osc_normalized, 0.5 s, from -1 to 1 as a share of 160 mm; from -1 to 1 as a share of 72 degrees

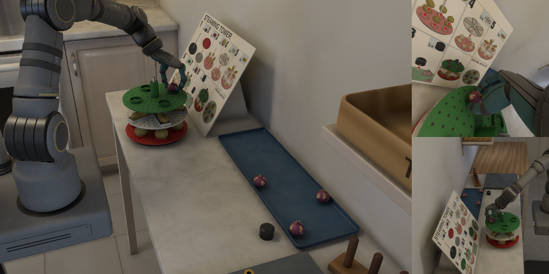R 430 280 143, 0 0 -100, 81 -59 0, 26, tips 14 19 105, 18 57 106, 4 57 105. Base. Camera 145 -779 639, 29 80 -53, 94 -34 1

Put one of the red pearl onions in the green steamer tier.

[0.004, -0.007, -0.003, 0.000, 0.000, 0.000, 0.38, -0.001, -0.051, 0.007, 0.006, 0.030, 0.007, -0.001, 0.015, 0.005, 0.000, 0.000, 0.000]
